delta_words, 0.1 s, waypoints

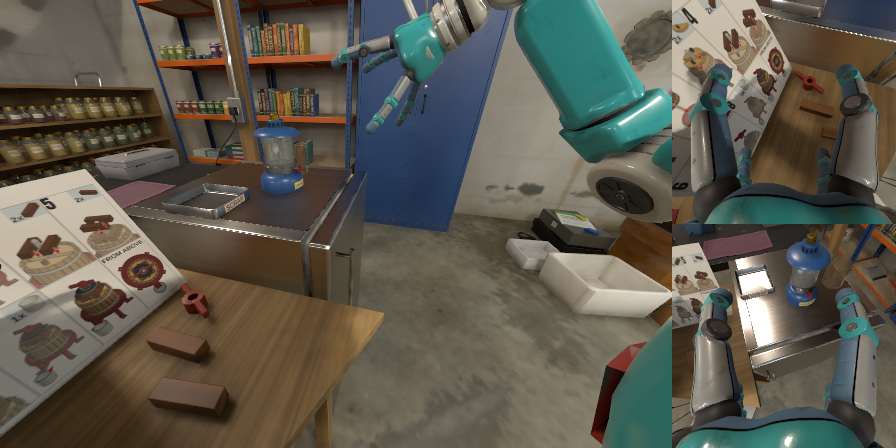R 56 -2 455, -69 57 46, 73 58 36, 126, tips 0 -72 123, 73 0 123, 0 89 114, -89 0 114. L -367 176 118, -6 58 81, 68 -57 46, 126, tips 0 73 123, 73 0 123, 0 -72 123, -73 0 123. Base. Head -36 30. Camera 1114, 0 50 87, 100 0 0

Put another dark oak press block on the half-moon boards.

R left 1 down 8 tipaway 0t500499500i500500500m500501500r499500500 L down 8 near 1 tipaway 0t500500500i501500500m500500499r499500500 B499500500 E501500
